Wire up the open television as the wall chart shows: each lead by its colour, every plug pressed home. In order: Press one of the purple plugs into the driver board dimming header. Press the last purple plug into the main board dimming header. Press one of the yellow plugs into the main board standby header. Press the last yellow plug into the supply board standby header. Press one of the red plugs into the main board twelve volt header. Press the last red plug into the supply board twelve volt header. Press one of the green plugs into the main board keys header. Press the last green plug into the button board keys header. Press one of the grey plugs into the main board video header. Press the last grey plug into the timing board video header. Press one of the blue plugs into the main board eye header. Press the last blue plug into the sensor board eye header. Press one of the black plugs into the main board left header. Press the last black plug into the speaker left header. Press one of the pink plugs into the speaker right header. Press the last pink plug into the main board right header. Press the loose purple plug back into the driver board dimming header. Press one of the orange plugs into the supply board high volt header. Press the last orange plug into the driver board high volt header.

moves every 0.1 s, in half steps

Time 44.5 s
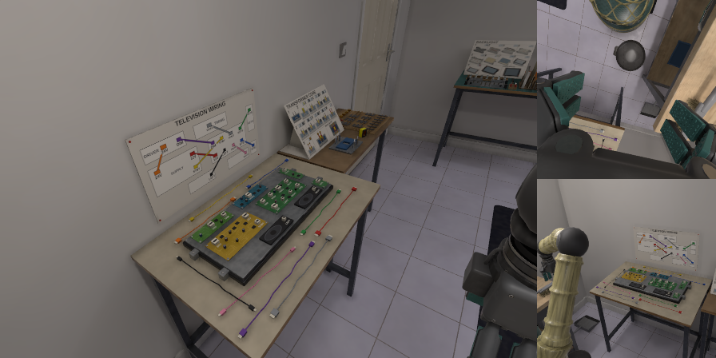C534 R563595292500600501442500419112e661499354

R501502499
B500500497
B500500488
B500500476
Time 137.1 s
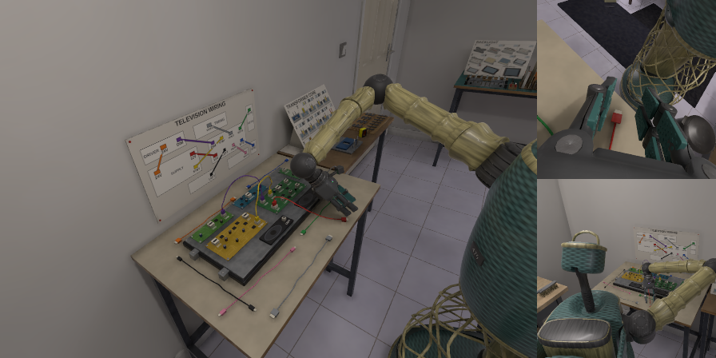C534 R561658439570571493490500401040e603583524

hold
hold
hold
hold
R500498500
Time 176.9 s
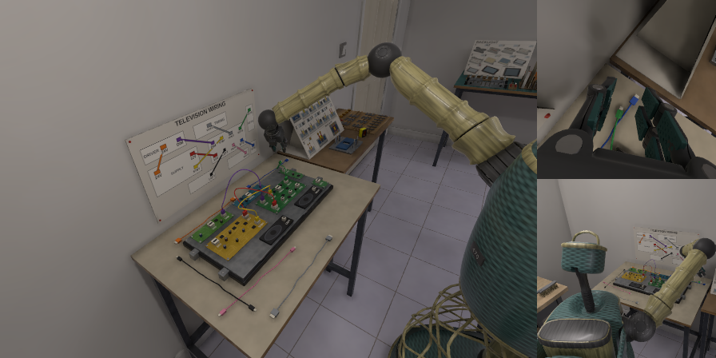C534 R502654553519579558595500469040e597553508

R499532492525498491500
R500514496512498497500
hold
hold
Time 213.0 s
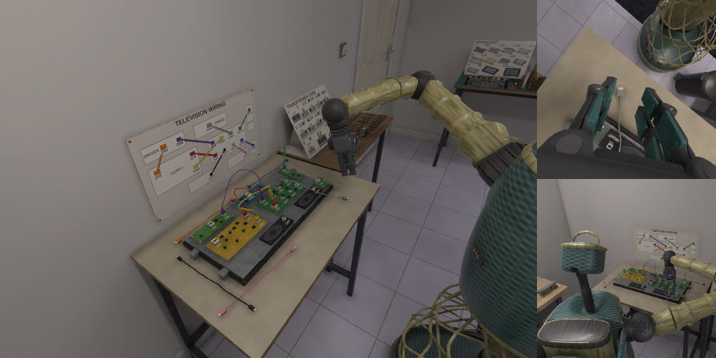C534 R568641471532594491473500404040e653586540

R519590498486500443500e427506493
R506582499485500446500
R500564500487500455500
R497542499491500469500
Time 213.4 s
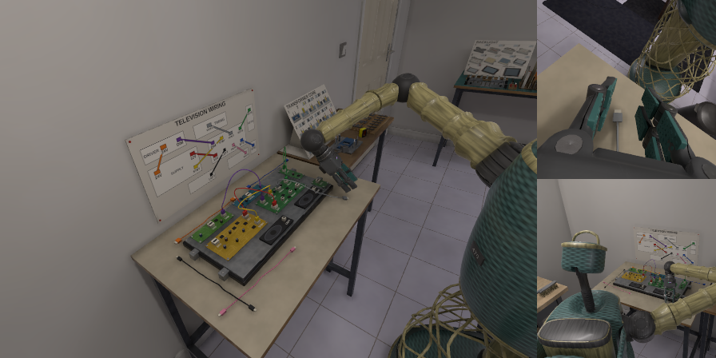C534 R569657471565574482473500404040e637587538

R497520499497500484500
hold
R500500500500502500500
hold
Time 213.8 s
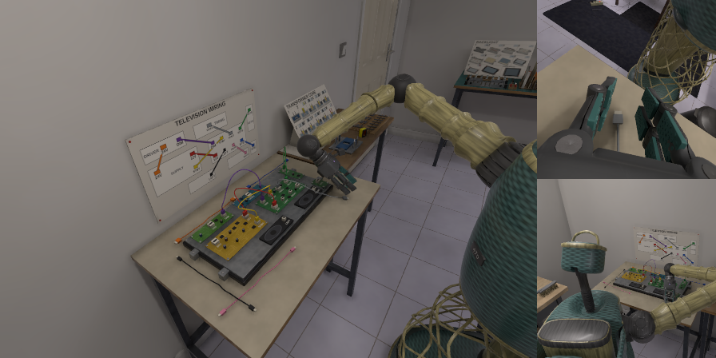C534 R569659471568571480472500404040e633588537

R500500500500500500500
R499500498502496504491
R499504498503490507500
R500510500505484515500
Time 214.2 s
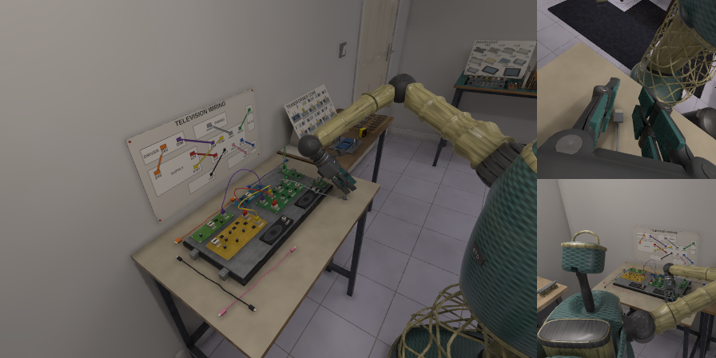C534 R569659471566574485478500403031e633587537

R498516501503476523500
R501516502502474525500
R501516502503478521500
R498518501502486514500
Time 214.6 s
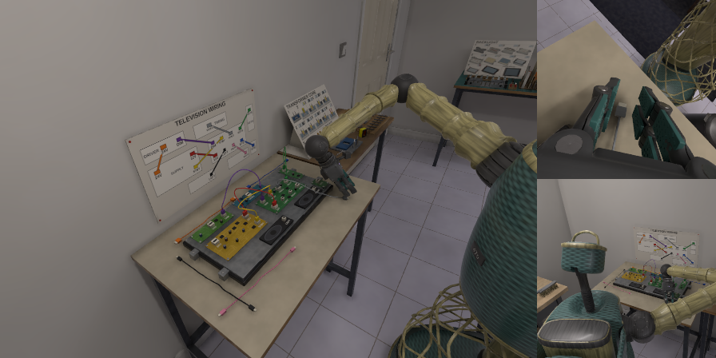C534 R569663472555584497495500400031e635588538

R498524501501492508500
R500526500500496504500
R502522499
R502514499
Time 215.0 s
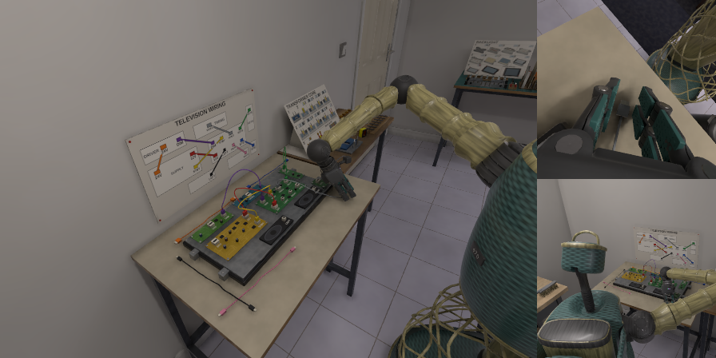C534 R569668472553585498497500400031e635589538

R499506498
hold
hold
hold
R501500497500502500500
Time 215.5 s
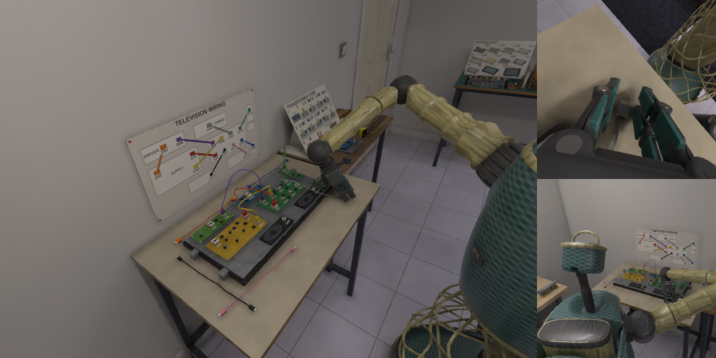C534 R568669472552585498497500400031e635589538

R501500497500502500483
hold
hold
hold
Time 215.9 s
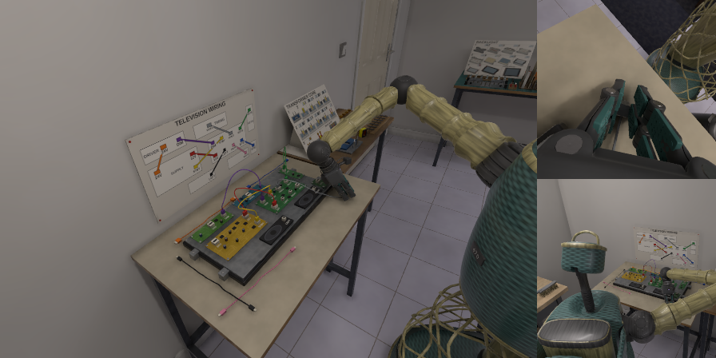C534 R569669472552585498496500400017e635590538

R499496498
R497480499501502502500
R489460500501504506490
R470432500501506517500
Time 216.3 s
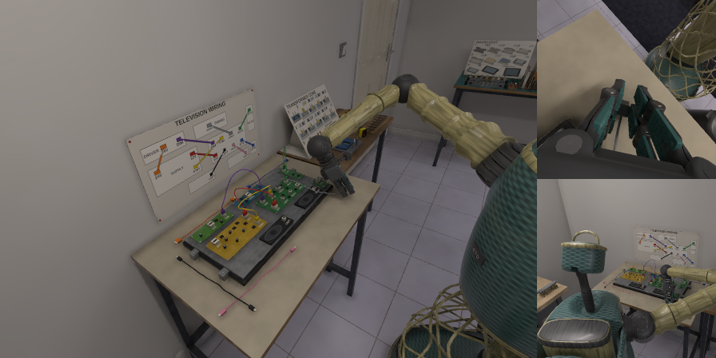C534 R567663472549587497494500400017e637588538

R446406502504510529500
R418392503506516539500
R395390505507520545500
R376388506507520545500e483460486
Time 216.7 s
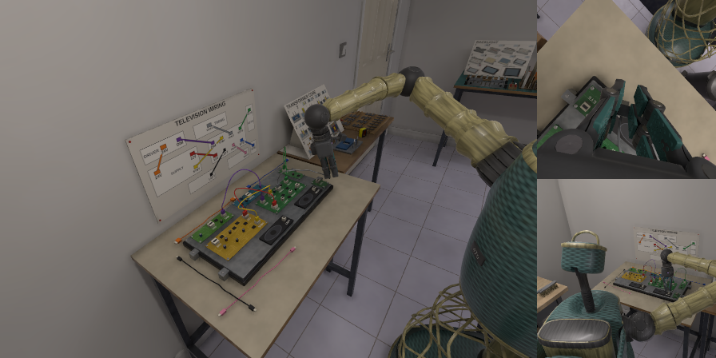C534 R547639473521598497482500402017e640581537

R368390508510520542500e468456481
R364402508509520531500
R361420507507520521500
R359450507505520511500
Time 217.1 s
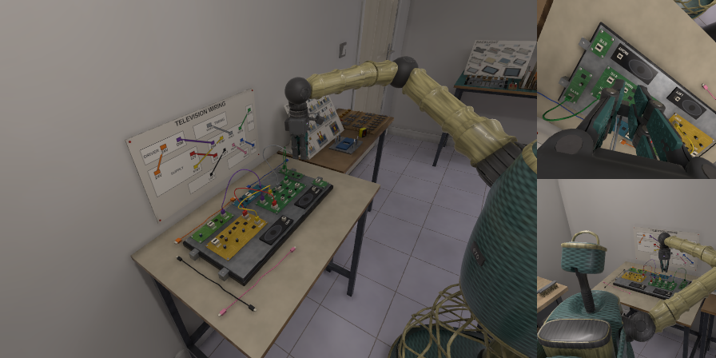C534 R518619475501600500467500406017e627570530

R357478508502522505500
R357498508501522502500
R359506508501520502500
R362514509503520503500
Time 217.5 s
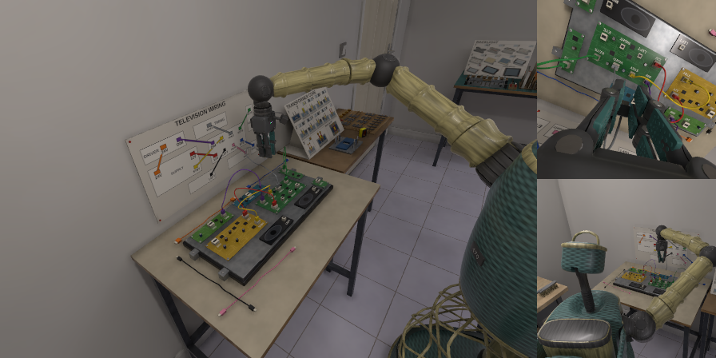C534 R487618477501600499452500412017e604563518

R366526509503520503500
R384550505501518502500
R409574503501516502500
R443594503503512503500
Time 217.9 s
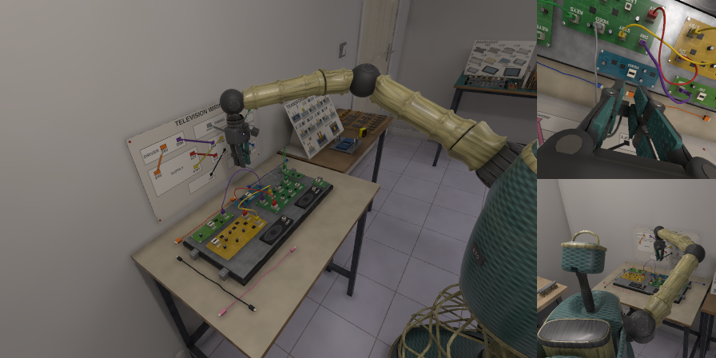C534 R464630478501600499441500419017e583568504

R470604502503506503507
R489600500
R498588501
R502562499
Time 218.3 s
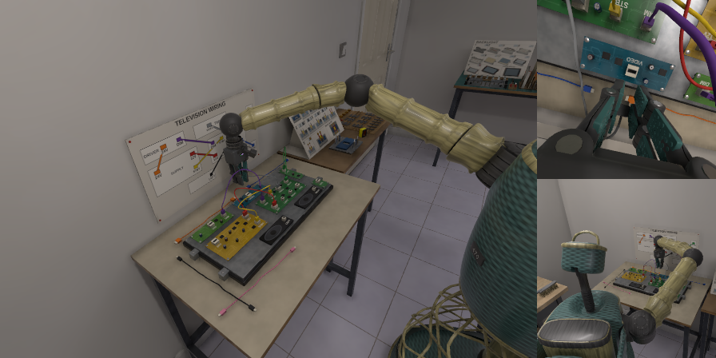C534 R461649478500600501440501420017e578576504

R502538499
R502514499
R501504497
hold
hold
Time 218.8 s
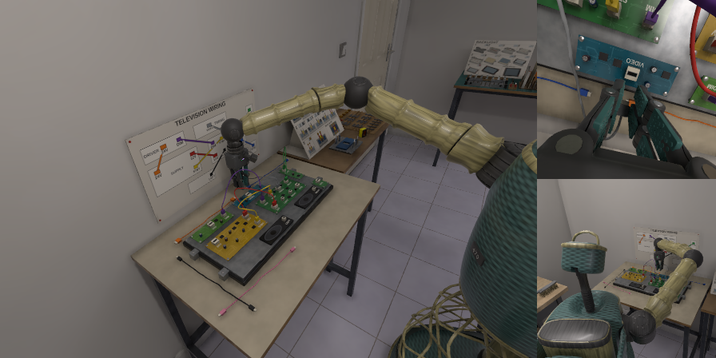C534 R461653478500600500440500420017e578578504

hold
R510510493
R520520485
R522522481
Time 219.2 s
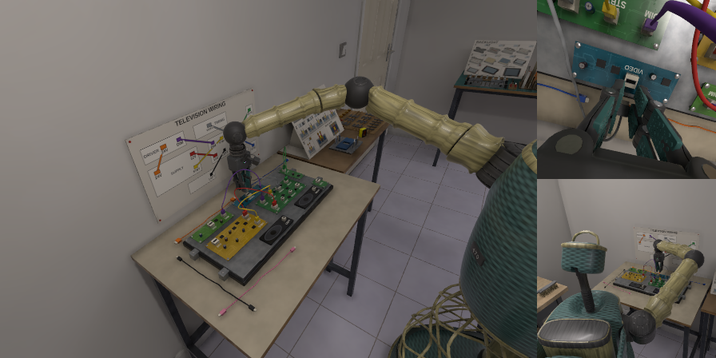C534 R464656476500600501440500420017e579579505

R521520484
R517516488
R510510493
R508502492
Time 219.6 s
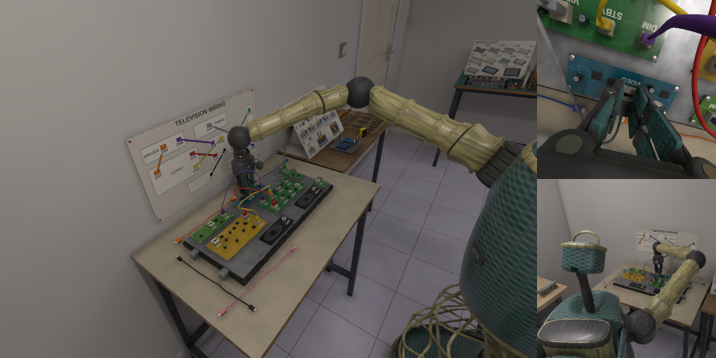C534 R467659474500600501440500420017e581579507

R509494492
R509490492
R509490491
R509494492
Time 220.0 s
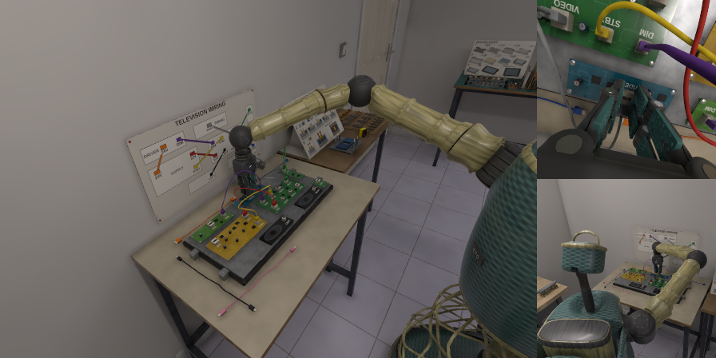C534 R468658473500600501440500420018e582578508

R508496492
hold
hold
hold
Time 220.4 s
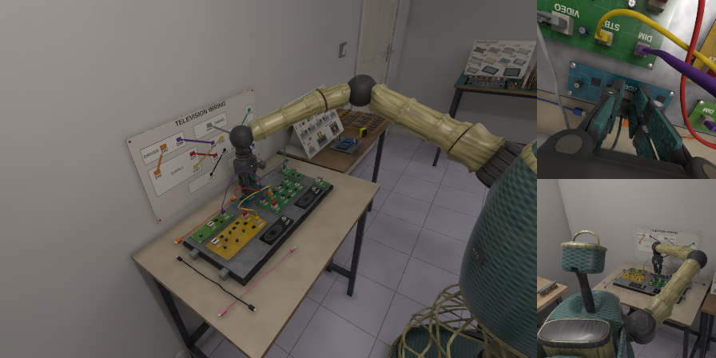C534 R469657473500600501440500420017e582578508

R505500496
R508498492499500498490
R506488493
R505480496
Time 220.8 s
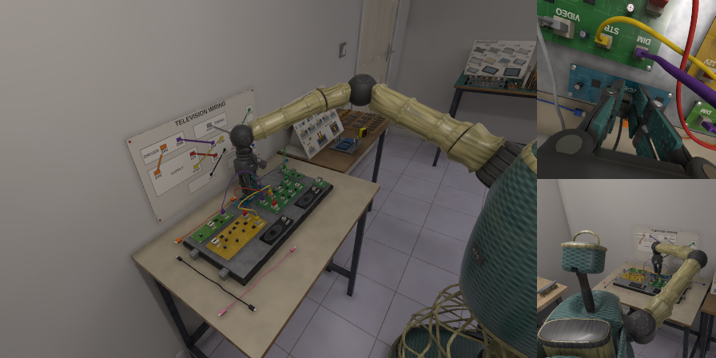C534 R470656472500600500440500420017e583577508

R508482492
R511492491
R509500492
R507504495
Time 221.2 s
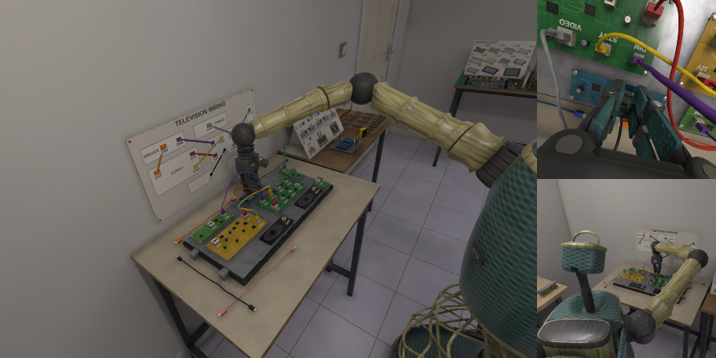C534 R472655470500600500440501420017e584576509

hold
hold
hold
R499506498502500499500
R499514498504500498500
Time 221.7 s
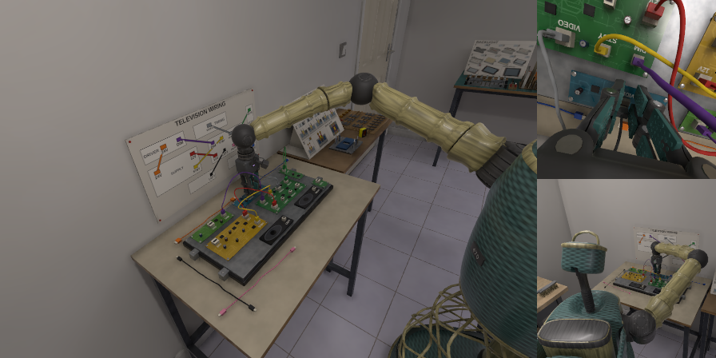C534 R472656470501600501440501420017e583577509

R499518498499500503500
R501520502492500506500
R501522502495500502500
R500522500503500497500
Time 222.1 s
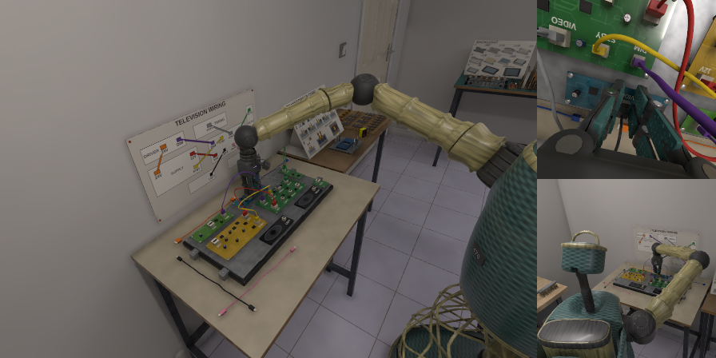C534 R472658470498600499440498420017e585578510

hold
hold
hold
R498504501
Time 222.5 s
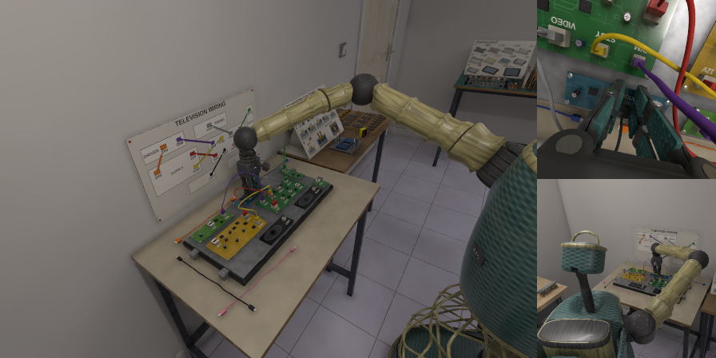C534 R472658470499600501440500420017e584578510

R498498501
R499496498499500498500
hold
hold
R499496498500500500510
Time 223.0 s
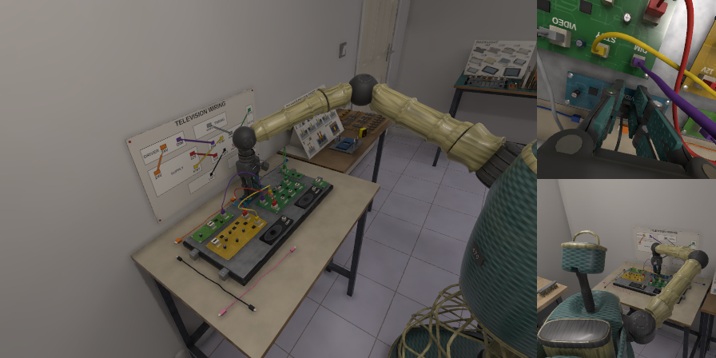C534 R472658470500600500440500420017e584578509

hold
hold
hold
R500496500
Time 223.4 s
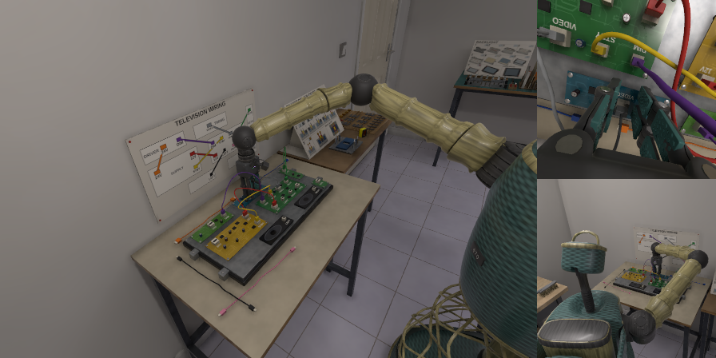C534 R472657470500600500440500420027e584578509

R500488500
R494472496
R483454490
R467432484
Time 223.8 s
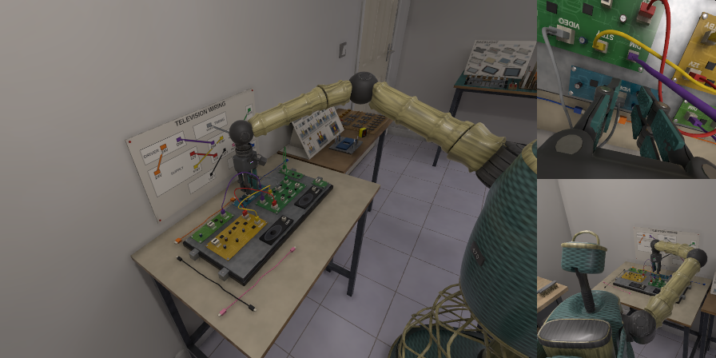C534 R469650469500600500440500420027e583575508

R451412478
R454402481501506502500
R473402492503516501500
R490410507502534499513
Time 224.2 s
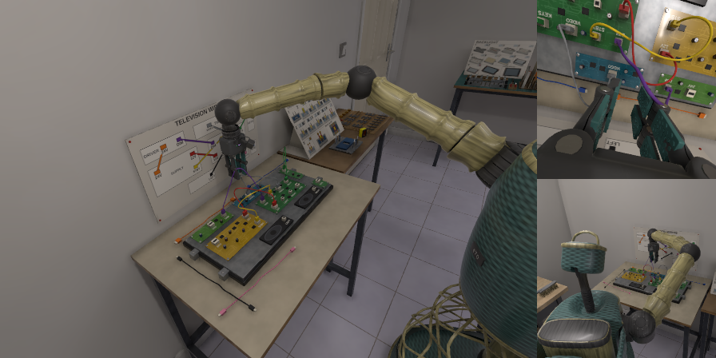C534 R462629466500600500433500426028e578568500

R496424517500556500500
R497442528500574500500
R496464537500584500500
R496484545502590499500
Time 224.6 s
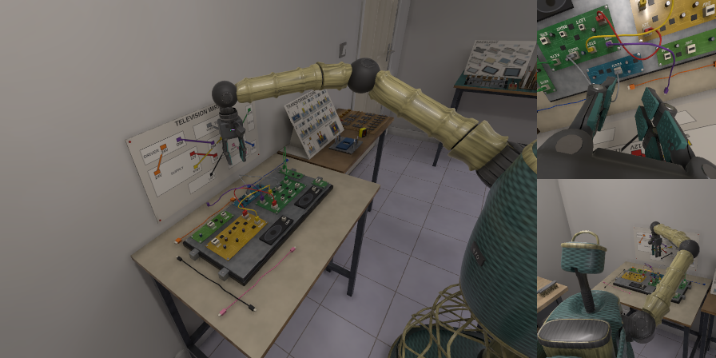C534 R461618473500600500403500475040e579562497

R496494550502590499500
R497504552502590499500
R496514556501590502500
R500532559495582504500
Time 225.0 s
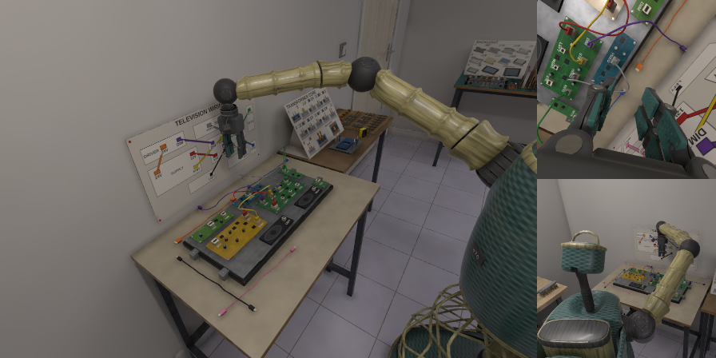C534 R460620485500600499409500542040e579561497

R505554561488568507500
R510572557477548517500
R514584551466526528500
R516590541461512535500
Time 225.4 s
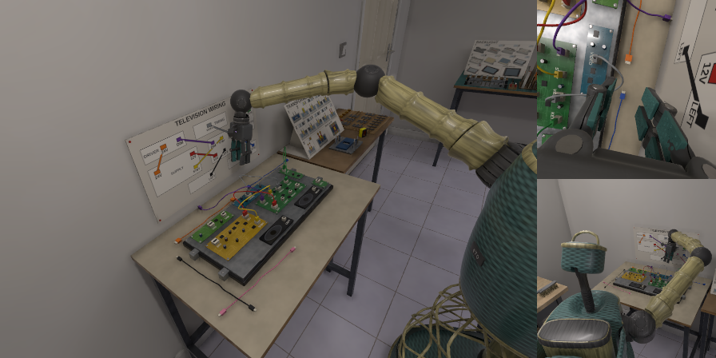C534 R462637497483597481426501568040e589570511

R517592528458504538500
R514588516459500540500
R511576510460498539500
R510556507467500534500
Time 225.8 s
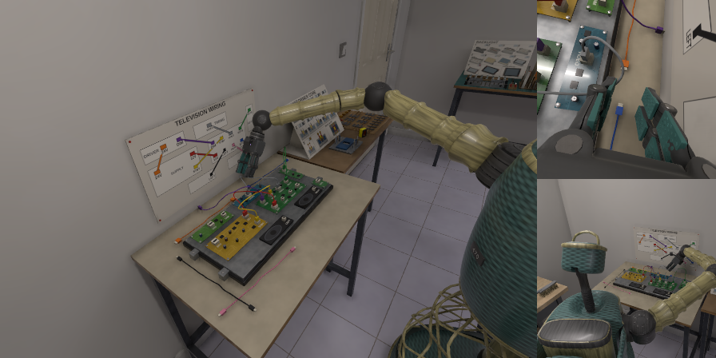C534 R464655501459579455427501568040e606591527

R507536506476500524500
R504518500487498515500
hold
R500500496499500503500
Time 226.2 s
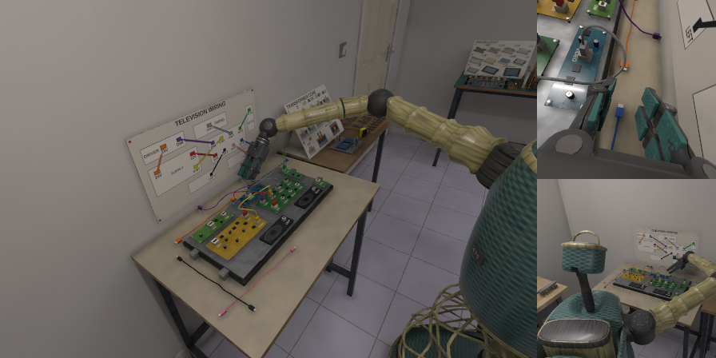C534 R465659502452571448427500568040e611600531

hold
hold
R499514498500496500487
R498528495500494500500
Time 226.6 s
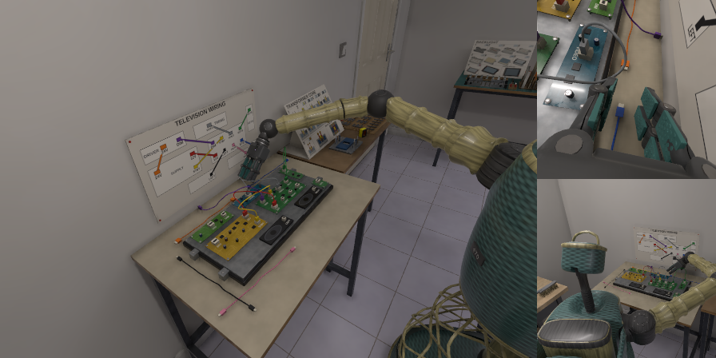C534 R465661502453571447426500567030e611600531

R498538495500492500500
R499538494500492500500
R500530496
R501520497
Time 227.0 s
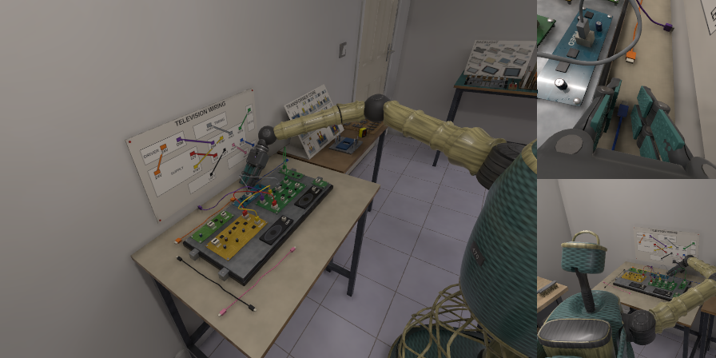C534 R464668501455571445423500564027e609604530

hold
R501506497
hold
hold
R500502500499504498500
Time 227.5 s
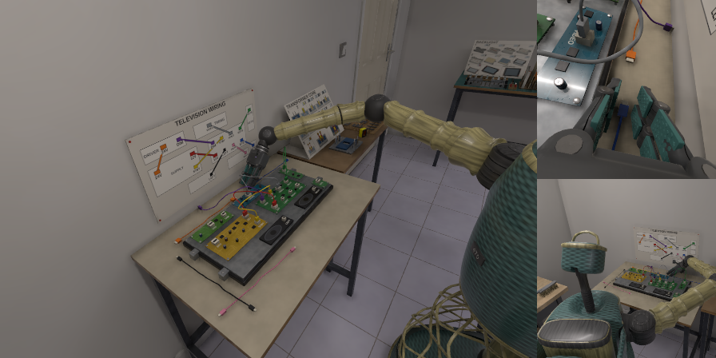C534 R464668501455571446423500564027e609605531

R500500500499508498483
R500498500
R502498499500502500500
R501498497
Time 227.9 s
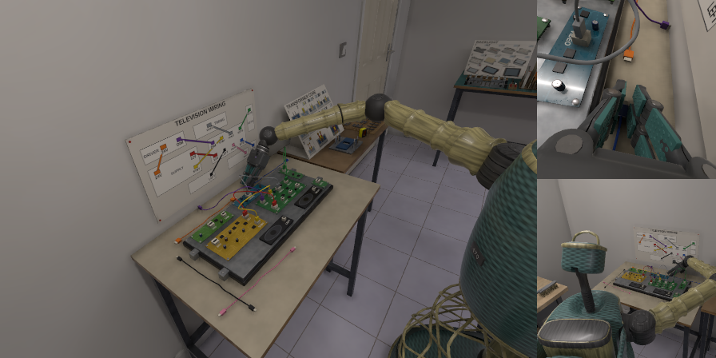C534 R464668501453571447425500566013e610604531

R501496497
R500486500
R504472505502500499490
R513446514509500492500
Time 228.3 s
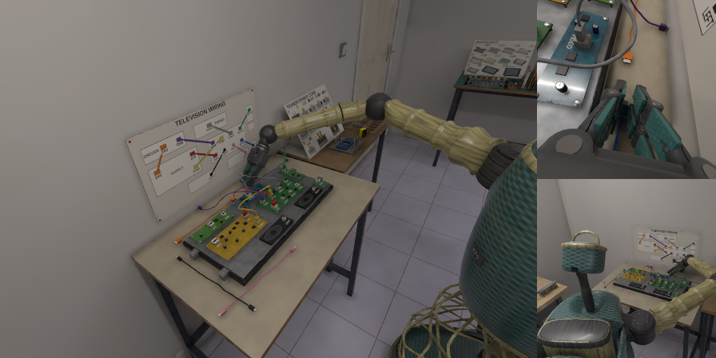C534 R464665502453571447425500567013e610603531

R522422525517500484500e504434494
R532404538526498475500
R545396552535498469500
R557392571539500465500
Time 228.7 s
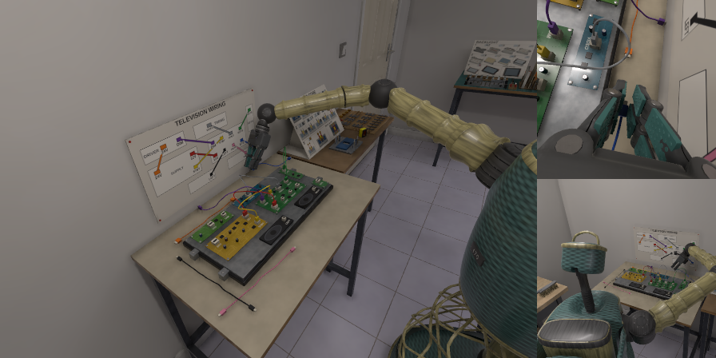C534 R470649509463583458425500566013e612587529

R571390587540502463500
R577388600540506461500
R576390604538512462500
R571390602531520467500
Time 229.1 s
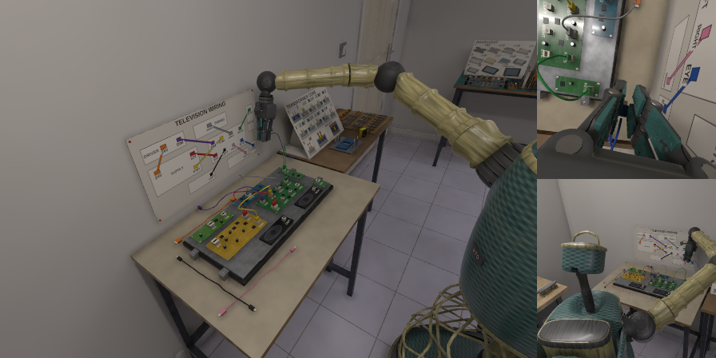C534 R488623531489599488429500570013e614570526

R570388594524528474500
R568388566513532485500
R567390534506534493500
R565406493503534497500
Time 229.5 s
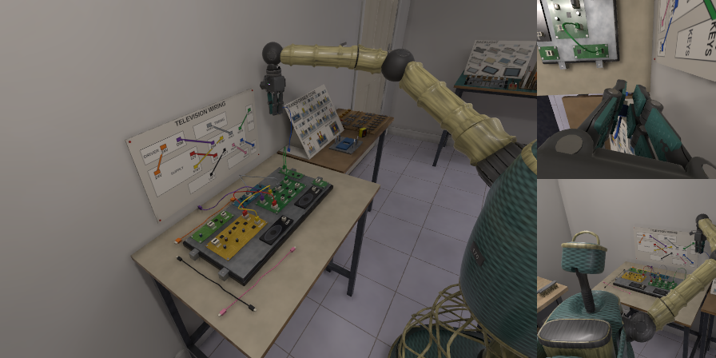C534 R503599546499600500447500585013e620560524

R560428454501534497500
R559454420501534497500
R558478398499534498500
R559492386497534499500
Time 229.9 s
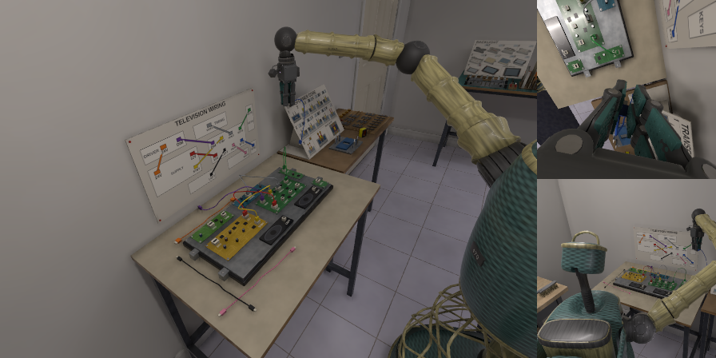C534 R516589531499600501470499595013e634556526

R560496384497534499500
R562496383497536499500
R563496385497536497500
R562498392497534497500
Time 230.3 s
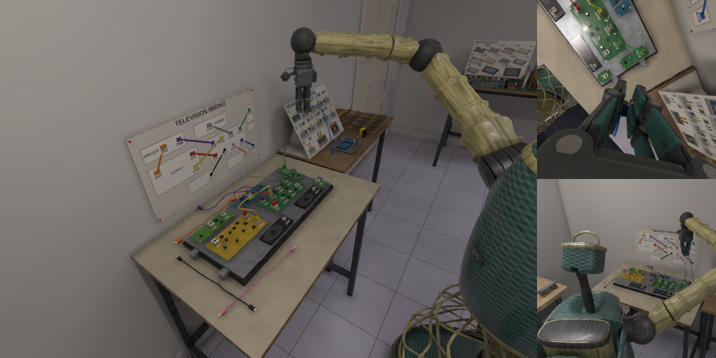C534 R530588506499600501496499600013e646555528

R559500402499534498500
R555504412499534498500
R551510423497534499500
R545534434497532499500
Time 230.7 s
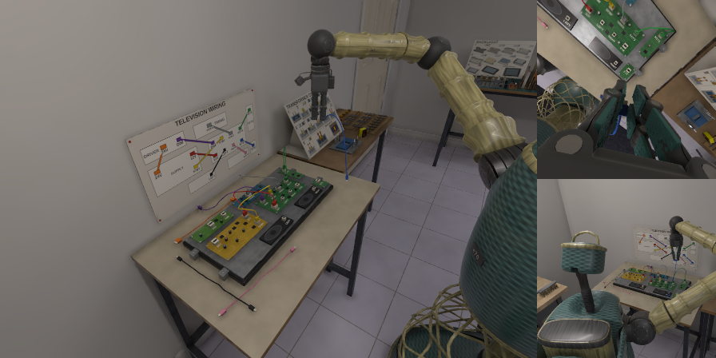C534 R542590488499600501521499598013e653554529

R540562443497528499500
R532588453499520498500
R520602461499512498500
R492596471497506499500
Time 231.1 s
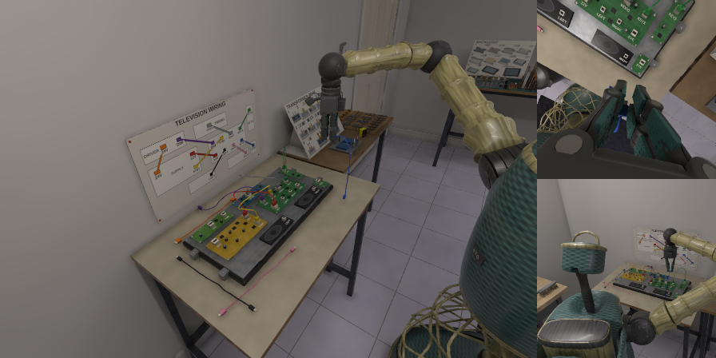C534 R548605478500600501536499593013e655558531

R460580483
R422572502500506500500
R395576515501514502500e411488480
R406594526501524502500
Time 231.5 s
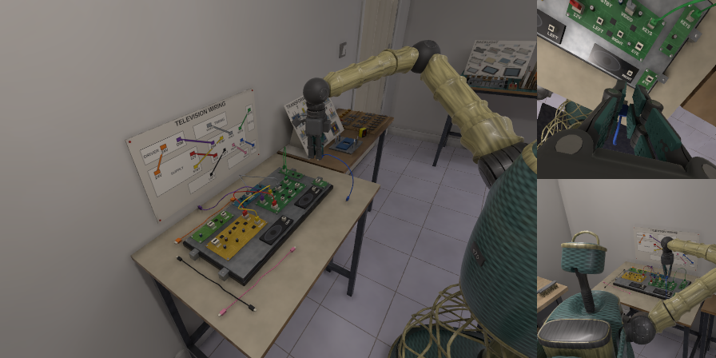C534 R533625477502600500542499591013e641556528

R437610530501532502507
R471604524500528504500
R494590511500520504500
R503564503
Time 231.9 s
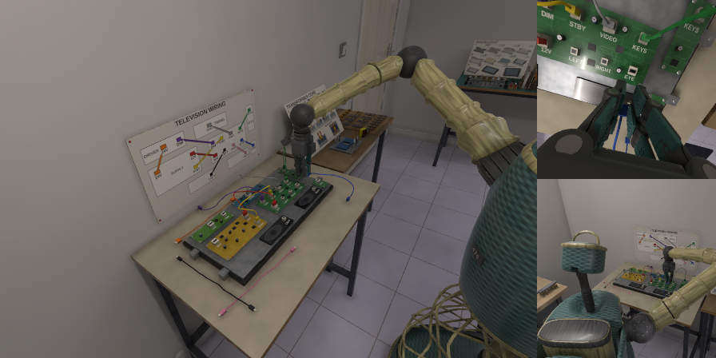C534 R525647482501600499559500581013e632561528

R503538501
R500516500
hold
hold
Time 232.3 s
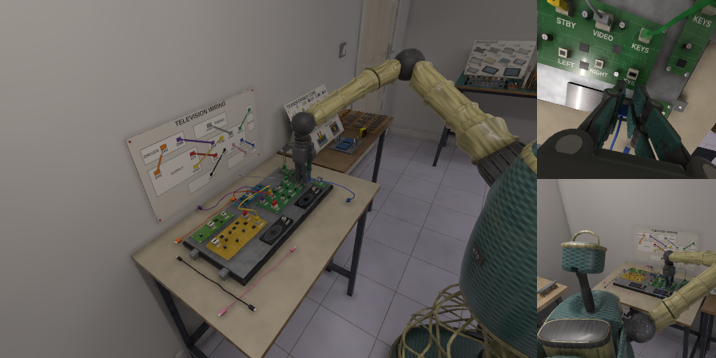C534 R525653482500600499559500580013e631562529

hold
hold
R490510507
R480520515
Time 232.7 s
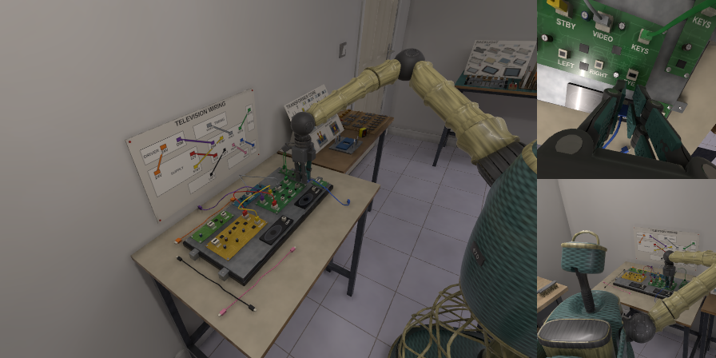C534 R524653483500600499559501580013e630563529

R477526517
R480524515
R487516510
R492510506
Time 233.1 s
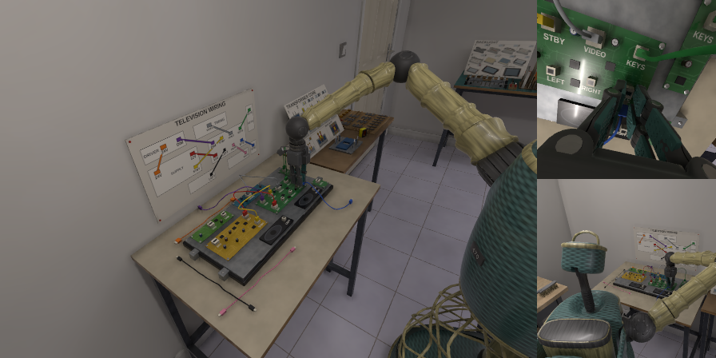C534 R520659486500600499560500580013e626564528

R492500506
R492494506
R492492506
R492492506
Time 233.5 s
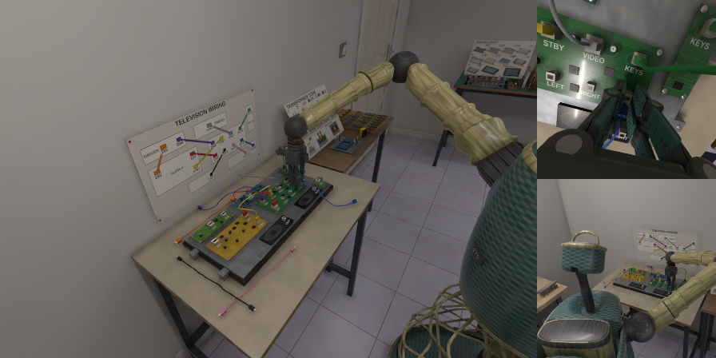C534 R518658487500600499560501580014e626564528

R491494504503502501500
R491496504
hold
hold
